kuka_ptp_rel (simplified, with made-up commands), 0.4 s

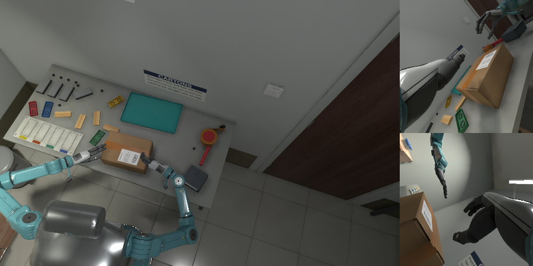R joints 28 42 -20 103 -52 39 76, 538 -141 191, 63 63 -46, -10 65 76, 60, tips 15 10 124, 22 84 125, 4 84 125. L joints 70 68 -79 125 38 -22 37, 493 158 139, 33 -32 -89, -64 62 -45, 28, tips 56 -104 74, 27 -143 97, 5 -150 106. Torso joints 259. Base. Camera 40 -394 1758, 41 0 -91, 17 -98 8

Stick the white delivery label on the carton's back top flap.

END
